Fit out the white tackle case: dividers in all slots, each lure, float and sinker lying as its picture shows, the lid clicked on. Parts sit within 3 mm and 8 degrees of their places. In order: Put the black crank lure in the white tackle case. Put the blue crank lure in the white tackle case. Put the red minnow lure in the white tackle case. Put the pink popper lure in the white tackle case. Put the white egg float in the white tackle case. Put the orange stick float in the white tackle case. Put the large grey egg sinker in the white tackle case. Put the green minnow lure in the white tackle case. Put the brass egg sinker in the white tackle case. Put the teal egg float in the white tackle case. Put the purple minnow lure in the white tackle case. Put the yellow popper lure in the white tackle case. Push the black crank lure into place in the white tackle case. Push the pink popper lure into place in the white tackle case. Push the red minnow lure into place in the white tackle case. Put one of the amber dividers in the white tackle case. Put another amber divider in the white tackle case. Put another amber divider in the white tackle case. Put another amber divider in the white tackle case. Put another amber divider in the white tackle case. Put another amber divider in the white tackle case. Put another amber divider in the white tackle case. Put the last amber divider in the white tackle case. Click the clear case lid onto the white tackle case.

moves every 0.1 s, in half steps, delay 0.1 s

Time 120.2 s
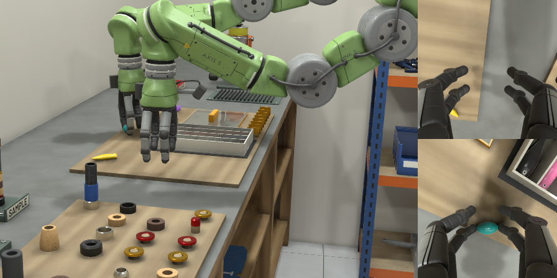C515 R455609674506600500531498405033t518476646i518525646m482526647r482474647e527529677 L477598585500600500490500401064t518540646i518460646m482461646r482539646e551560583

R504492501t500501499i500497499m500496499r500504499
R504482501t500499500i500500501m500499500r500502500
R506466501t500499500i500501501r500503500
R508450500m500498500
R523448497500490500500r500504500
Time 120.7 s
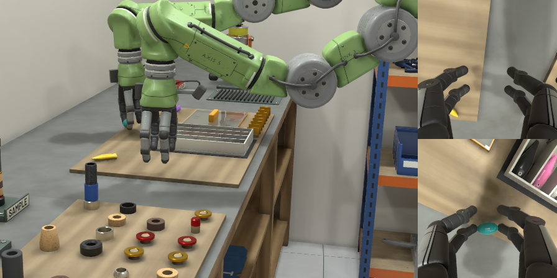C515 R456600674506600500532498405032t518476646i518524647m482526647r482474647e529529677 L477598585500600500490500401064t518540646i518460646m482461646r482539646e551560583

R553460491500474500500m500497500
R583476485500460500500r500504500
R604490481500450498500m500496500
R615500480500444498500r500504499
R620506477500440498500m500495499
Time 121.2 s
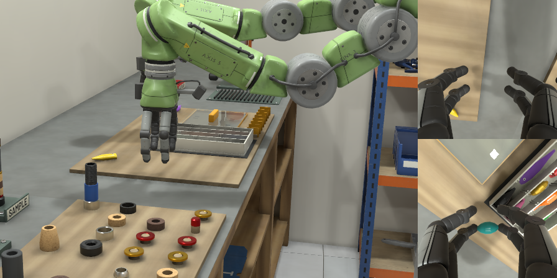C515 R480596669504600502568499427032t518476646i518524647m482526648r482475647e551542676 L477598585500600500490500401064t518540646i518460646m482461646r482539646e551560583

R620508477501440496500r500505499
R617508478501440496500
R610506481501444496500m500494498r500505499
R596504484501452496500
R579504486500460498500
